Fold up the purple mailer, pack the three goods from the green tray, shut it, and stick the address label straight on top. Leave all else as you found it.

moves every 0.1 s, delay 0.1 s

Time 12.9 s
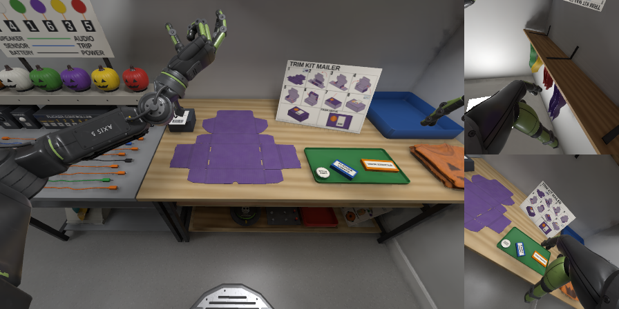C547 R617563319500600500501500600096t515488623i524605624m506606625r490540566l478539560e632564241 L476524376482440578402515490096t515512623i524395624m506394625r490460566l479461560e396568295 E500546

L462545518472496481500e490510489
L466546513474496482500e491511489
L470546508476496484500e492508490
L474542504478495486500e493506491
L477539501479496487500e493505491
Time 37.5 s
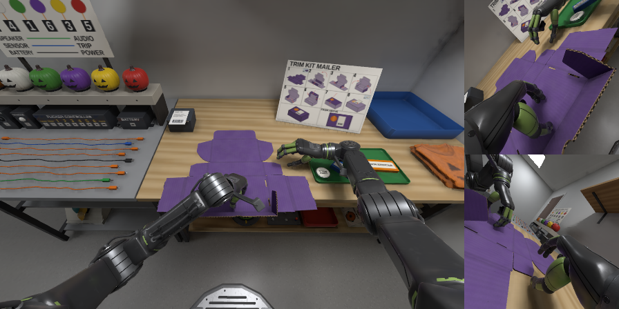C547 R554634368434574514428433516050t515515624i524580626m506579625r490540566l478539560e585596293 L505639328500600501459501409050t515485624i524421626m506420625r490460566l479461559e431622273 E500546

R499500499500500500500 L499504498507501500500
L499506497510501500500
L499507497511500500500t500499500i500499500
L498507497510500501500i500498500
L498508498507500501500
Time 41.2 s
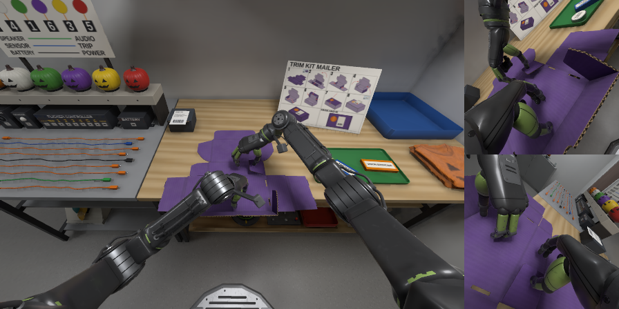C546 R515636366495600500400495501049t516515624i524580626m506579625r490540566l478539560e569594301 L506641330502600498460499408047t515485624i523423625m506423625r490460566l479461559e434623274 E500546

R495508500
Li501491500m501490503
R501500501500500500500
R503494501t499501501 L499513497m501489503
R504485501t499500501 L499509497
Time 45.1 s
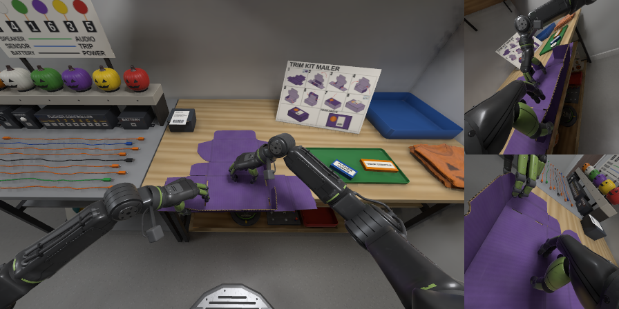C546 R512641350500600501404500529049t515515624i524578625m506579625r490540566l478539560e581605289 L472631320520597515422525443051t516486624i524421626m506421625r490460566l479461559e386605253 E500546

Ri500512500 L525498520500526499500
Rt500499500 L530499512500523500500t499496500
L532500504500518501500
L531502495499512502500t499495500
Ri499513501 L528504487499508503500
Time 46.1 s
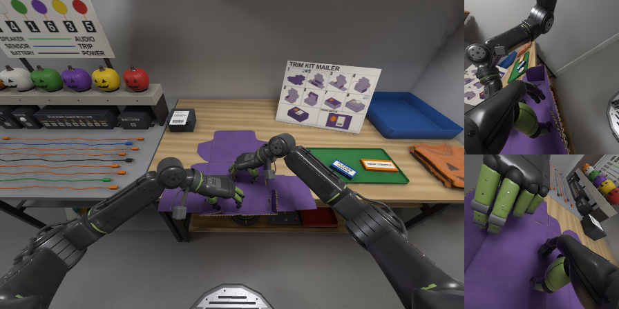C546 R512641350500600500404500529051t515514624i524579626m506580625r490540566l478539560e581605288 L497633318518598503402518488048t513484624i524421626m506421625r490460566l479461559e403608276 E500546

L501500499
L500492505t505500500
L500483509
L497472511t503501501
Rm500501501 L494464509500499499500
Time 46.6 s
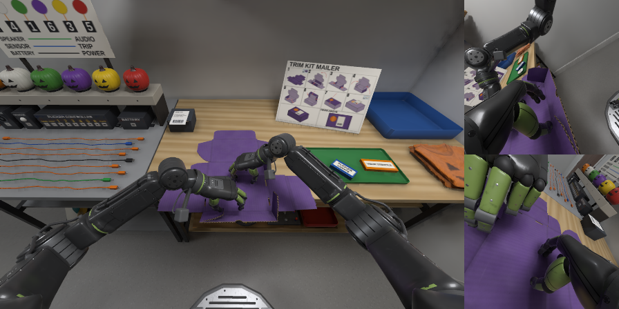C546 R512641350500600500404500529051t515514624i524579626m506580625r490540566l478539560e581605289 L498630317517598503402517488048t516484624i524421626m506421625r490460566l479461559e404608278 E500546

R501512499t500501500 L482466509500497498500t500501501
R501510499 L468475510501494496500t498501500
R500502498499502496500i500512500 L455484513502491494500
R499492496499504496500m500500501 L447490515502490492500
R497486491499510497500 L443493515502489492500e465489461
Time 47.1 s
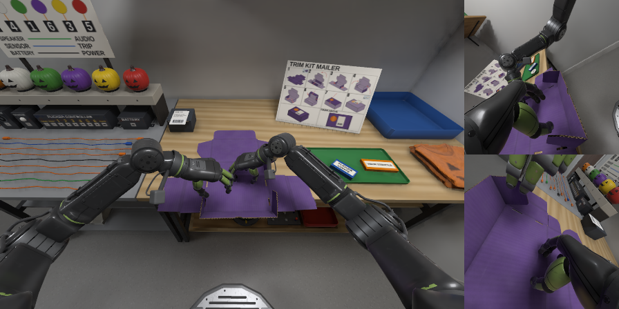C546 R512640349501600500404501530054t515514625i523586626m506581626r490540566l478539560e581605288 L486615322522597506405523480050t516485624i524421626m506421625r490460566l479461559e395600275 E500546

R495483485499517499500i500493500m500499500 L443494513502489492500
R494488478499523500500i500489500m500498499 L446499509503489491500
R493494476499527500500 L447506507504489491500
R492499475499529500500i500495499 L448516503505489490500
R492499476499530501500 L450524499506489488500
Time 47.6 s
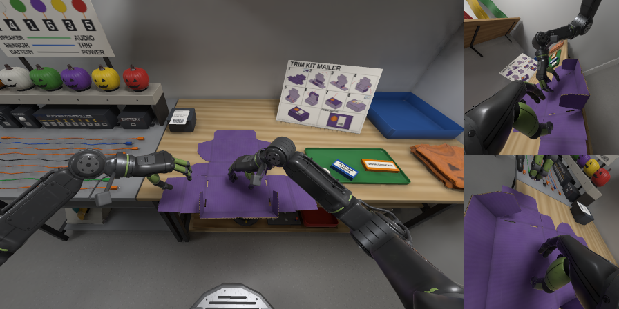C546 R510635340503600497420504559051t515515624i523581626m506580626r490540566l478539560e584608283 L456614329536592517416540463050t515486624i524421626m506421625r490460566l479461559e378593252 E500546

R493502478499527501500i500499500 L458533493507492486500e508523452
R494507480499523501500 L467539488508496484500e525541458
R496514486499516500500 L480538485509500485500e532543470
R498519493499508500500 L491533485508502487500e530535483
R500518497 L499522490505503492500e520521493
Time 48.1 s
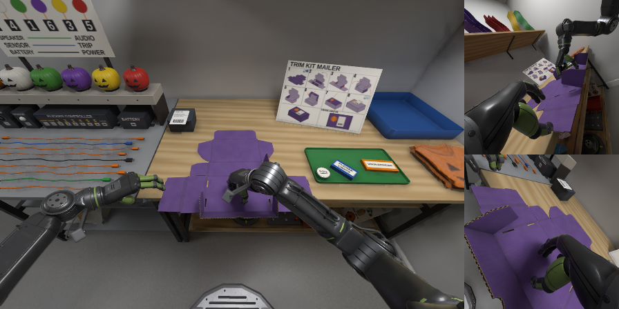C546 R506639330500600495453505588050t515515624i523579626m506579626r490540566l478539560e580617276 L436630326556576534435565461050t515486624i524421626m506421625r490460566l479461559e384606230 E500546

R501513498 L502510495502502496500
R502514497498500499500m500502501
hold
Ri501502500m501503501
Rt500499500m501504502
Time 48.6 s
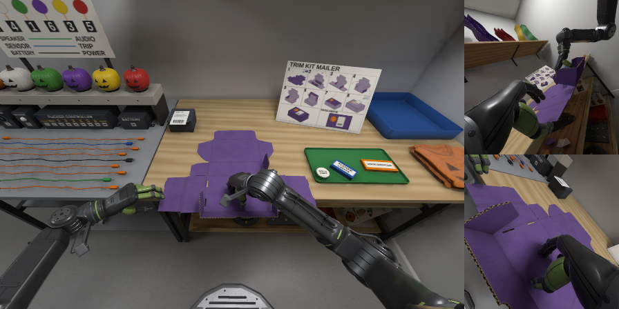C546 R505642331498600497456501590048t515515624i523578625m506577624r490540566l478539560e579619274 L435636324563569536440572466050t515486624i524421626m506421625r490460566l479461559e390612228 E500546

Ri501503501 L501500501
Rt500499500i501503501 L502505500501500499500
Rm501505502 L504510499502501497500
L511512499502501496500
Ri501504501m501506503 L518509500502500497500
L523498502500501500500
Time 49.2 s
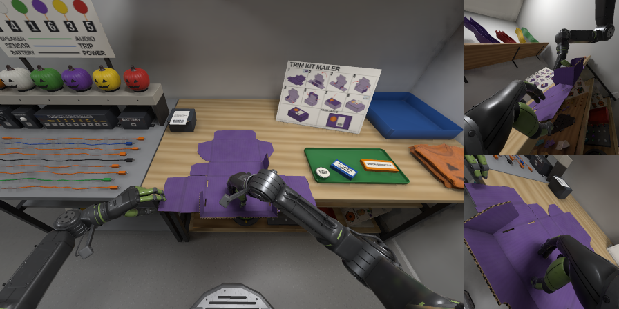C546 R506642331498600497456501590048t515515624i524578625m506578624r490540566l478539560e579619274 L437640323565566537442575468050t515486624i524421626m506421625r490460566l479461559e393615228 E500546

L525483506497502505500
Rm500507503 L523470510494504511500e473477517
Ri501504501 L521463512492505516500
L523460514492506517500
Ri501505500 L526461514492507517500t500499500
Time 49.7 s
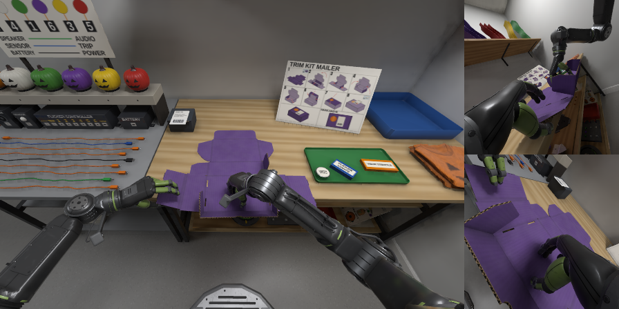C546 R506641331498600498456501590049t515514624i524578626m506578625r490540566l478539560e579619274 L449630326557577528431564467051t515487624i524421626m506421625r490460566l479461559e385607236 E500546

Rm501508503 L530465512493507516500
L534470511494508514500
L539474510495509513500t500498500
Rm501509503 L543479510496508514500
L543486508496507513500t500497500
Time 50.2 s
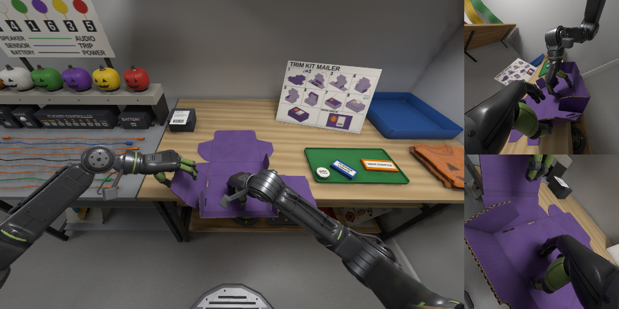C546 R506641330498600498456501590050t515514624i524580625m506578625r490540566l478539560e579619274 L465613331536593511411537473051t515487624i524421626m506421625r490460566l479461559e384597263 E500546

L543491505497507512500
Rm501510503 L534495503498505509500
L522498502499503506500
L504498501500501501500t499497500
Rm501511503 L489495501501500497500
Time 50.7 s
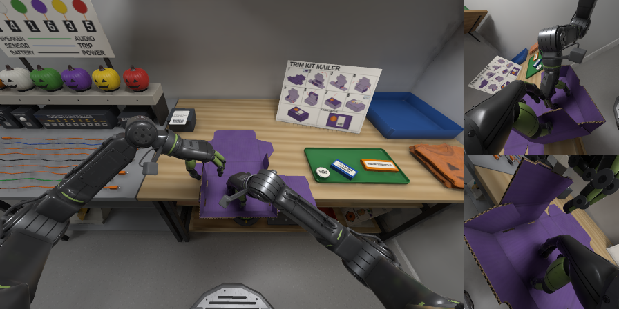C546 R505641330498600498456501590050t515514624i524580625m506578625r490540566l478539560e579619274 L483609333517598504403518481050t515486624i524421626m506421625r490460566l479461559e398595284 E500546

L473492502501500492500
Ri500503501 L461490504502500488500
Rm501511504 L452493505502500486500
Ri500502501 L450496506503500485500t501500500
Ri500502500m501512503 L454500512503500485500t501501500
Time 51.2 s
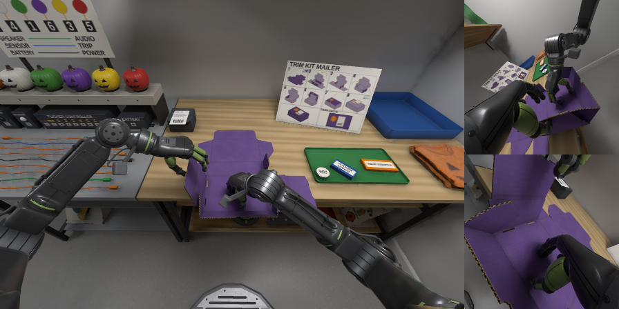C546 R505641330498600498456501590050t515514624i524580626m506578625r490540566l478539560e579619274 L468605334532594507407533482048t514484624i524421626m506421625r490460566l479461559e388595274 E500546

Rm501512503 L461502521502500486500
L474503535502499488500
L487503548502498490500t500501500
R502512499496499498500i500501500 L496508553502498491500
R501510498498499498500m501513504 L501516550502498492500
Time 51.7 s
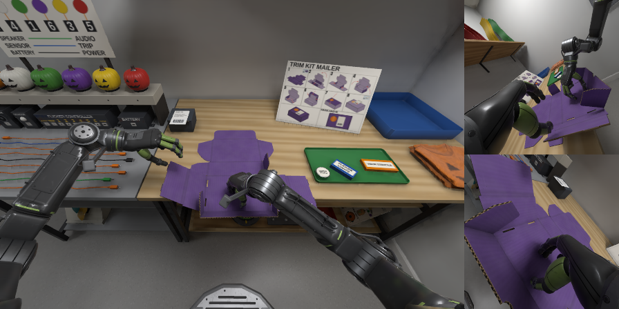C546 R506641330498600498456501590050t515514624i524580625m506579625r490540566l478539560e579619274 L451605349555583512419556483049t515485624i524421626m506421625r490460566l479461559e390598272 E500546

R501507498500500499500 L506530539501498494500
R501504498503500499500 L510541527501498495500
R500503497507500499500i500499500 L511545516501498496500
R500504496509499500500i500498500 L510542510501499498500
R501505496510499500500i499500500m500505499 L508534504
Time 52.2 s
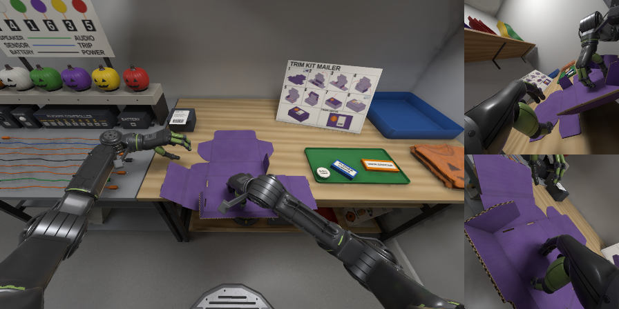C546 R505641329499600504457496590054t515514624i524581626m507585628r490540566l478539560e580620271 L453619366564575515427566482049t515485624i524421626m506421625r490460566l479461559e406602284 E500546

R501507496511500500500t501507500i500498500m500494497r500500499l501500499 L506526500501500500500
R501507497509500500500t501514498i499494499m499488496r500500497l501500498 L503517499
R501507498506499500500t502524496i499490499m499483496l501500497 L502509500
R501506500503499500500t503523496i499491499m499486498r500500497
R501505500501500500500t501510498i500496499m500491499r500500497l501500497
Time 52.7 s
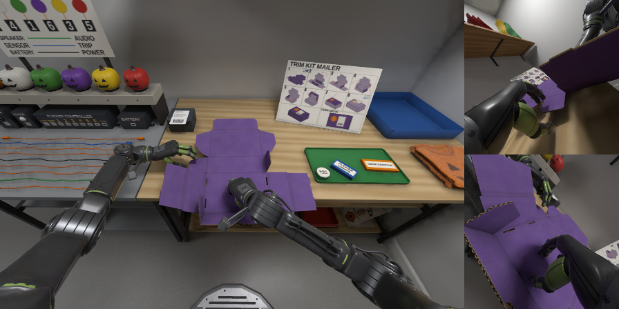C546 R505642329499597522456479588040t515522623i523575625m506579624r490540564l479539558e583622265 L456635368565574516428567483049t515485624i524421626m506421625r490460566l479461559e412604287 E500546

Rt500496501i501500500m500499500r500500497
Rt499489503i501503501m500503501r500500497l500500498
Rt499487503i501505501m500505501r500500497l500500498
Rt499486503m500504501r500501498
R502504499t499486503i500505501m500503501l500501499 L501499498
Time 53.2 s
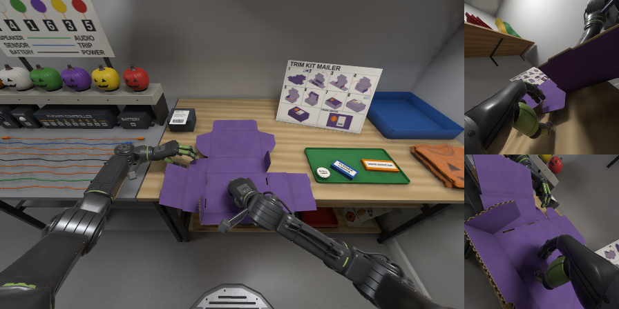C546 R505642329498597524457478587024t516533621i523572625m506574624r490540560l479540555e583622264 L457635368565574516428567483049t515485624i524421626m506421625r490460566l479461559e412604286 E500546

Rt499487502i500505500r500502501l500501501 L501499497
Rm500503501r500501502l500500502
Ri500503500r500500503l500499503
Rt499492501r500499503
Rl500500502
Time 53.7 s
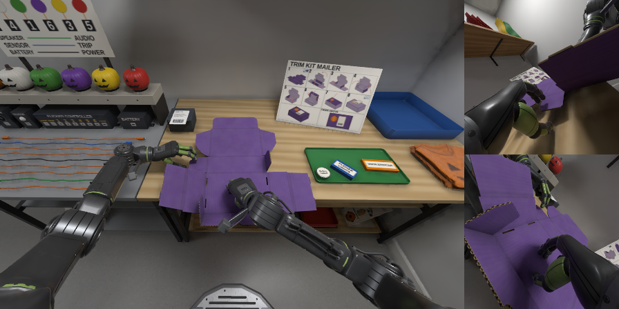C546 R505642329498597524457478587038t516524623i524578625m506576625r490541560l479540555e583622265 L457635367565574516428567482049t515485624i524421626m506421625r490460566l479461559e412605286 E500546

Ri500501500r499500502 L503498499
Rl501500502 L508498499e498500498
Rt500493501 L515499499
R502505500497500499500r500500501 L522498499500499501500
R503506500494500499500 L526495498
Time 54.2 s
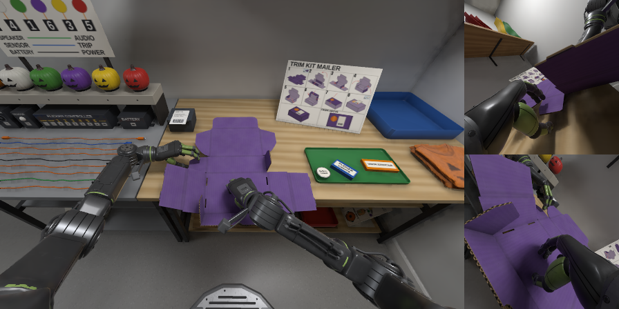C546 R505642329498597523457478587040t515522623i524579625m506576625r490541564l479539558e583622265 L461635367565574516428567482050t515485624i524421626m506421625r490460566l479461559e412605285 E500546

R503507501490499499500 L522490498500500502500
R503508502486499499500 L516487499499500503500
R504510502484500498500 L512488499499500504500
R504511501484499498500 L512491499499502506500
R504512500488499498500 L519491499498505512500
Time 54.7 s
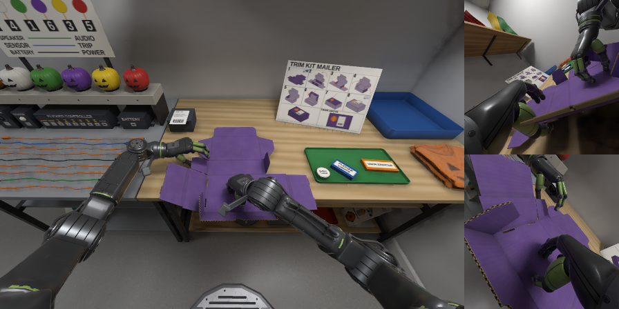C546 R505641330498600504456496590041t516521623i524579625m506576624r490540565l479539558e580620271 L470630367560578515424562481051t515487624i524421626m506421625r490460566l479461559e413607284 E500546

R504512498492500498500 L528491499497508519500t501498500
R504512497495500498500t499494501 L536492499496509523500
Rr500500501 L539497498496508525500t501497500
L538504498497507524500
L535511498498505521500
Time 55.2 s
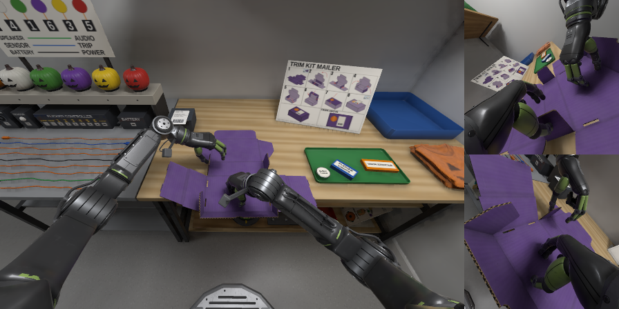C546 R505641330498600497456502590045t516517624i524579625m506576624r490540565l479539559e579619274 L485628366528596504405528491051t515487625i524421626m506421625r490460566l479461559e418597295 E500546

L530519499498503518500t501497500
L524523500499502515500
L517519500500501510500
L511513500500500506500t500497499
hold
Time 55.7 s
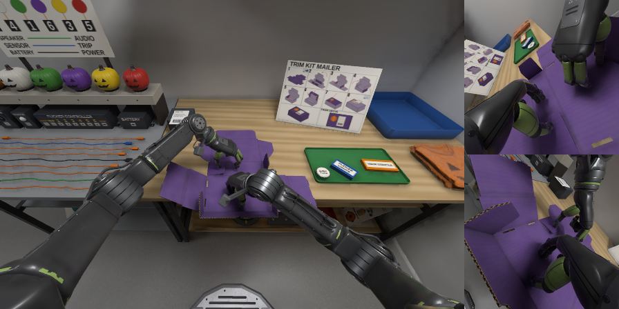C546 R505641330498600497456502590045t516517624i524579625m506576624r490540565l479539559e578619274 L497638365501600500400501495049t515485625i524421626m506421625r490460566l479461559e433592303 E500546

L501503499
hold
hold
R500500500500500500500 Lt500496500
hold
hold
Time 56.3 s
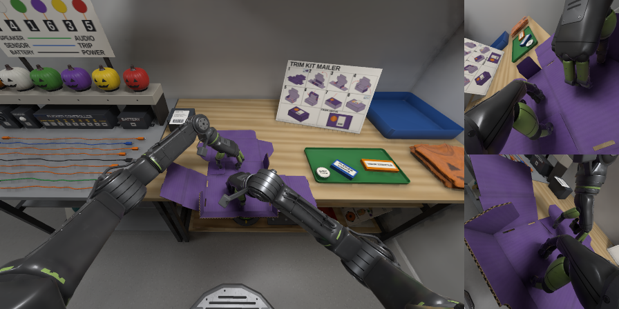C546 R505641330498600498456501590048t515516624i524579625m506578625r490540565l479539559e579619274 L497639365499600500400499495051t516487624i524421626m506421625r490460566l479461559e435591303 E500546

R501500499 Lt499495501
hold
R500499499500500500500 Lt498494501
Lt498494500
hold
Lt498494499
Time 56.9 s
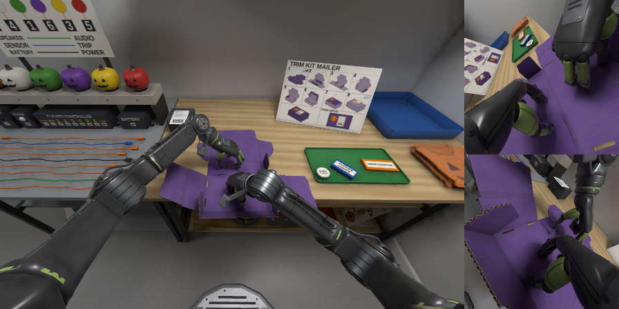C546 R505641330498600498456501590048t515515624i524579625m506578625r490540565l479539559e578619273 L497638365499600500400499494051t516487625i524421626m506421625r490460566l479461559e435591303 E500546

Rm500501500 L499502499t499492499i500505500m500505500
Rt500496500i500503500m500504500 L496499500500499499500t499494499
Rt500492500i500508500m500509500l500500501 L492495500i500506500m500505500
Rt500490500i500510500m500511500r500500501 L485489500500499499500t500495500i500506500m500505500
Rm501510500 L480484500500498499500i500506500m500505500
Rm501507500 L479482500t500497500i500506500m500505500
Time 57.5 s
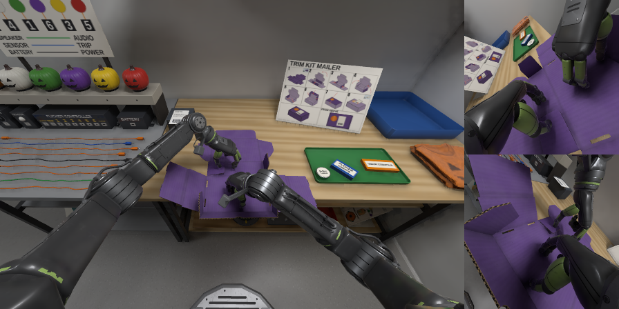C547 R505641330498600498456501590062t515509624i524586625m506585625r490540566l479539559e578619273 L494637365499600500400499493038t515480624i524427626m506427625r490460566l479461559e431591302 E500546

Rt500498500m501505500 L479483500500498500500t500496500i500506500m500505500
Rm500503501 L479485501500498500500t500496500i500506500m500505500
R501500499m500501501 L479487500t500496500i500506500m500505500
R503503498498499499500 L479492499500499500500t500496500i500506500m500505500
R504504498496498498500 L480496499t500495500i500506500m500505500
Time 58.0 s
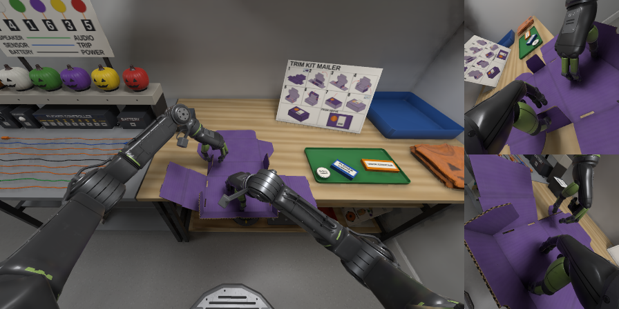C547 R505641330497600498456501590071t515504624i524589625m507592625r490540566l479539560e578619273 L482629366500600500401500490024t515475624i524437626m506435625r490460566l479461559e423589301 E500546

R505498499497493498500m499499500 L484499499i500506500m500505500
R505493502499487499500m499497501 L489500500t500495500i500507500m500505500
R504493506500480500500m499496500 Lt500495500i500507499m500505500
R503495508501474500500 L499499499t500495500i500506499m500505500
R504498509502472500500 Lt500495500m500505500
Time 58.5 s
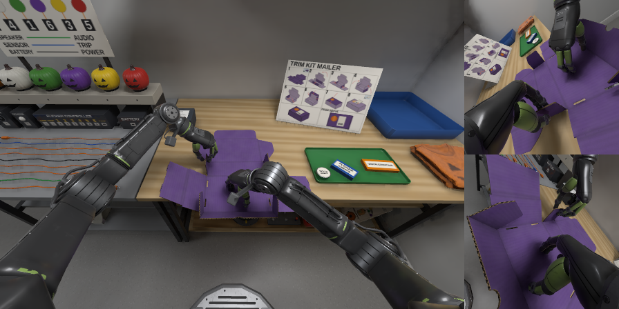C547 R506639331500600495439504579071t515504624i524589625m506591626r490540566l479539560e582615276 L475628366500600500401500489009t515469624i524446626m506443625r490460566l479461559e419589300 E500546

R504499508502471501500 Lt499495500m500505500
R504499508502471501500 Lt499495500m500504500
R504501508502472501500 Lt500494498i499503499m500503498r500500499
R503505507501477501500 Lt502483494i497508497m499507496r500500497l500500498
R502509505501483500500 L500498498t503474488i496513494m499511492l501500497
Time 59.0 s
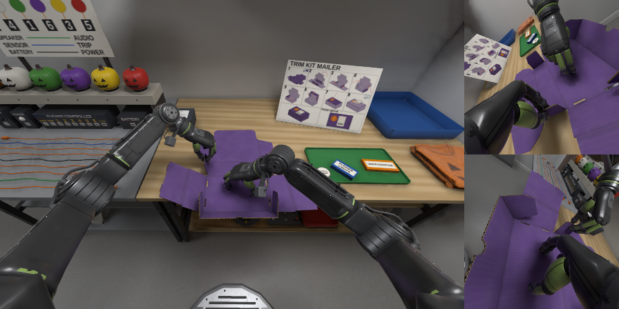C547 R508639336501600499407501538070t515504624i524589625m506590625r490540566l479539560e587607282 L475628366500600500401500489000t515464625i524449625m506448626r490460566l479461559e418589300 E500546

R501511502501491500500 L500496495502500500500t503474488i496513494m499512493r500500497
R501513500500497500500 L501494490503499500500t504473488i496514494m498513493r500500497l501499497
R502514498 L502493483505498501500r500500497
R503515498 L502492478507498501500i500515493r500500497l500499498
Rt498502500m500503501 L503494475508498501500t507470487i502510495m498508496r500500497l500500498
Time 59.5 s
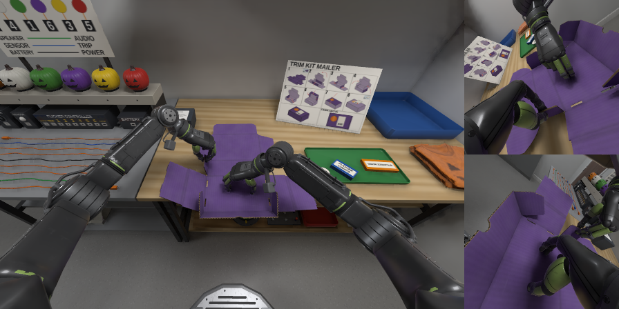C546 R508641338499600501402499522070t516503624i524589625m506587624r490540566l479539560e585606285 L475627363499600505401500488000t512465625i518454624m507453623r490460561l479460555e414591297 E500546

R503515499500500499500t498503500 L504497472508497501500t508470487i501511495l500500498e475506481
Ri500501501m500504502 L504502470507497501500m497510494r500499497l500499498e478506481
Rt497504501 L504506470505498501500t509471487i495511494l500499498
Ri499501501m500505502 L504511472503498501500i494512494
R503515498t496504501m499505501 L503515475501498500500
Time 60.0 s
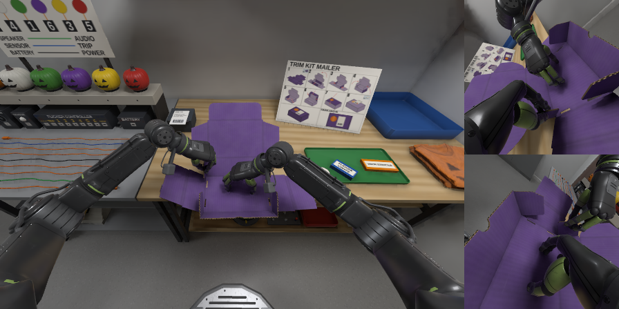C546 R508641339499600501402499521070t517502624i524589626m507587625r490540566l479539560e585606285 L476626350497598520402500483000t511464624i526454624m506451623r490459557l478459552e402595288 E500546

Rt496504500m499506501 L503518480499498500500t512471487i494513493m499511494r500499499l500499499
Rt495504500i499502500 L502518486
Rt496504500 L501516492
Rt496504500m500506501 L500513497t512472488r499498499
Rt496504500i499501499m500506501
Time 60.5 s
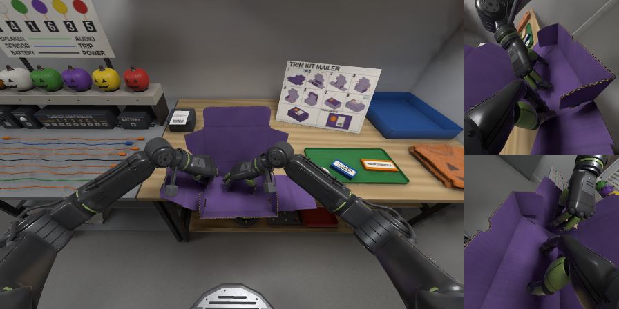C546 R508641339499600501402499522070t516504624i524589626m506588625r490540566l479539560e585606286 L477633342496598522402500480000t512463624i522452625m505451623r490458556l478458551e399599282 E500546

Rt495504500 L499506501
Rm500506501
Ri501500500
R502512499t498507500i501494500m500497501 Lt512472487i497516492
R502503499t499506500m500495500
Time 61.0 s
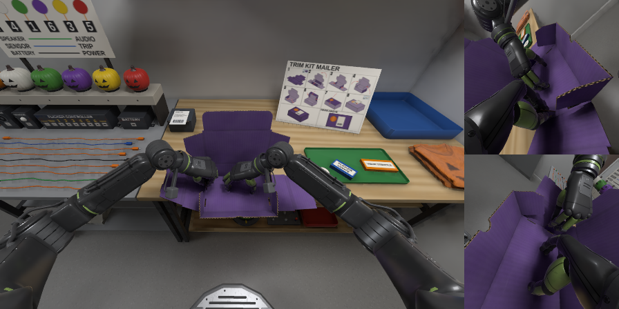C546 R508641339500600501402499522070t516504624i523590625m506589625r490540566l479539560e585606286 L478634342496598522402500480000t514464624i522452625m505451623r490457556l478458551e399599282 E500546

R502489500i500494500
R501467500t500505500i500494500
R501450499499501501500t500505500i500495500m500495500
R503450497497503503500t500501500i500499500m500498500
R506459496495506506500t501512499i500495500m500494499r500500498l500500499
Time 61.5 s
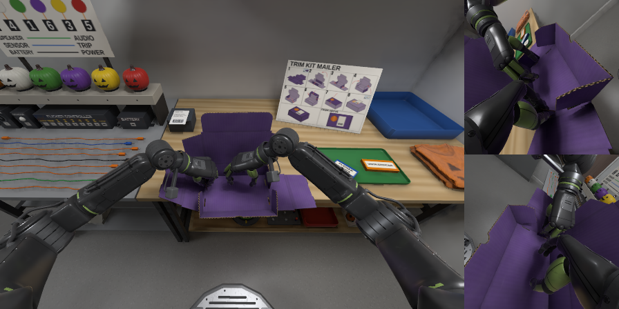C547 R509626338499600499403499523054t515512624i524580625m506582625r490540566l479539560e586602288 L478634341496598521402500480000t515463624i522452625m505451623r490457556l478458551e399599281 E500546

R511475496491510512500t500501500i500499500m500499500r500499500l500499500
R515488495488513516500t501510499i500494500m500495500r500500498l500500499
R518496494486515519500t500496500i500501500m500500501r500500501l500500501
R518498493485516520500
R518500493484516520500
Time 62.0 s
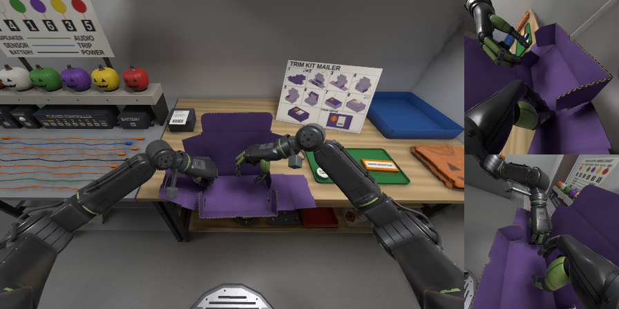C547 R515616335471594484413481545045t515518624i524577625m506578625r490540565l478539559e594603282 L477634341496598521402500480000t515463624i522452625m505451623r490457556l478458551e399599281 E500546

R517500492485516520500
R517500492485516520500
R517500492485516520500
R517501492485516520500
R517501491485516520500 Lt511473488i496517491m500512493
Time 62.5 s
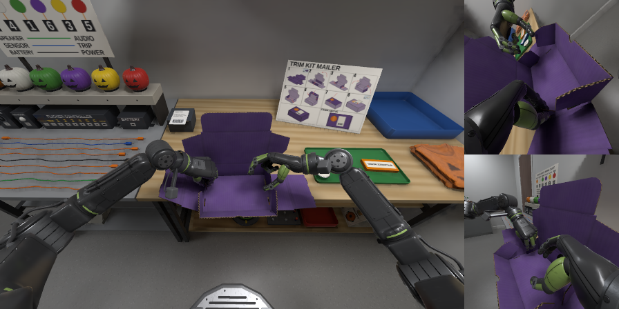C547 R523616331433570475441470575050t515514624i524579625m506579625r490540566l478539560e601611263 L477634341496598521402500480000t515463624i522452625m505451623r490457556l478458551e399599281 E500546

R517501491485516520500
R516501490485516520500
R515501490485516520500 Li495518491m500512493
R514501490486515520500
R513504491487514518500
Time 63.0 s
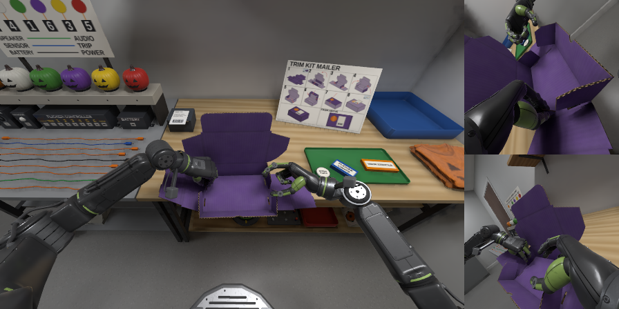C546 R531615326407533486478478595050t515514624i524579625m506579625r490540566l478539560e603617242 L477634342496598521402500480000t516464624i523452625m505451623r490457556l478458551e399599281 E500546

R510508492489512515500 Li496517491m499511494
R504513496493508510500
R498516501496504505500 Lm499510495
R495514507498502502500
R494509512
